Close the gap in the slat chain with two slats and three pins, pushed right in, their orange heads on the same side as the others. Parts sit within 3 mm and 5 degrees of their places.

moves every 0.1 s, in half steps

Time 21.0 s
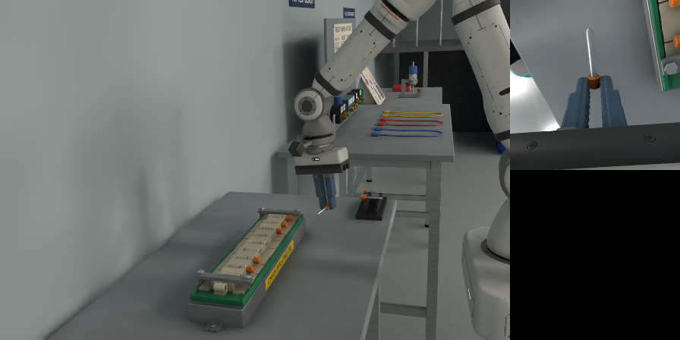C515 R536599530510599493421513561010e594479507

R450502427507600509500
R449502428508600507500
R451504429508600507500
R453506431509598505500
R457510435508592502500
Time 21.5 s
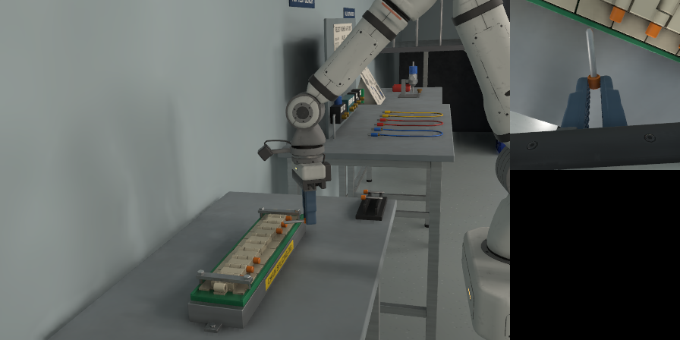C515 R524600512500600497496503600010e592479501

R461514444506580501500
R472520460504558500500
R484520476503534499500
R494514490500516500500
R499506497500506500500
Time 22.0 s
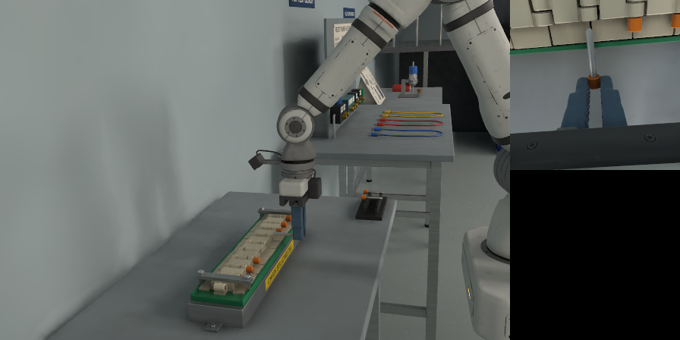C515 R519605504500600500533500595010e586482497

hold
hold
R498506503
R497514505
R495514504
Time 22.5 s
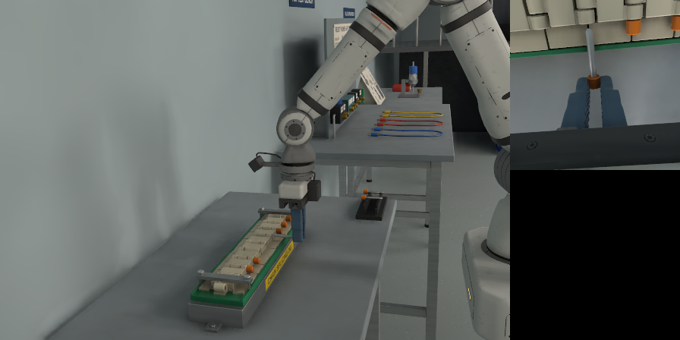C515 R518606505500600500533500594010e585482497

R494508503
R488502505
R483500506
R473500510
R468498511
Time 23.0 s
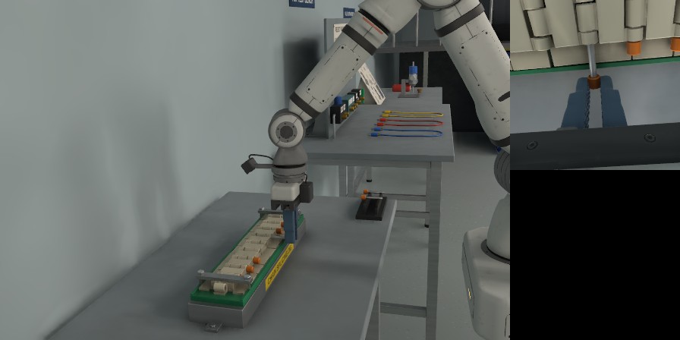C515 R514607506500600500533500595010e582484498

R465500512
R467500513
R473500510
R483500506
hold
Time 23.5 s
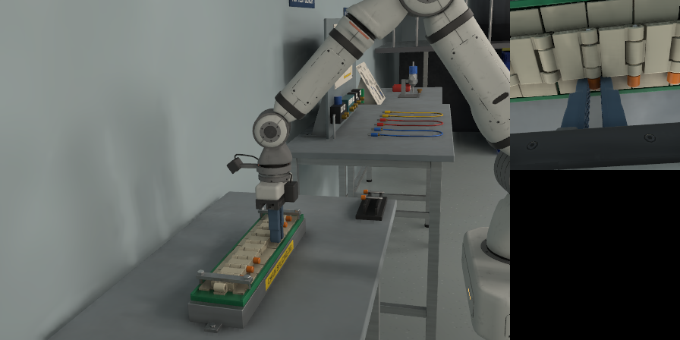C515 R507607509500600500533500595010e577487499

R499500502
R499500502
hold
R499500502500500500510
hold
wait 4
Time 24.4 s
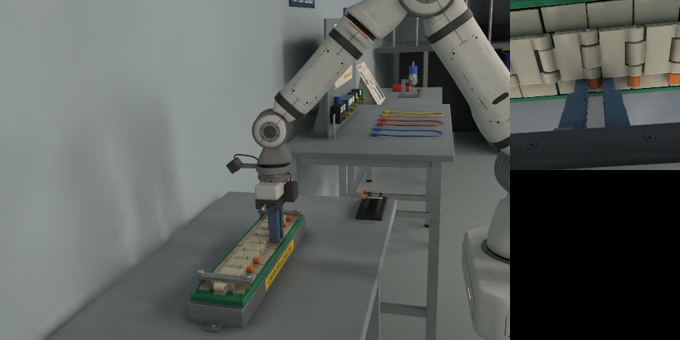C515 R507607509500600500533500595018e576487499

hold
hold
R500496500500502500500
R504478505500506500500
R511458513500516500503
R528454535500542500500
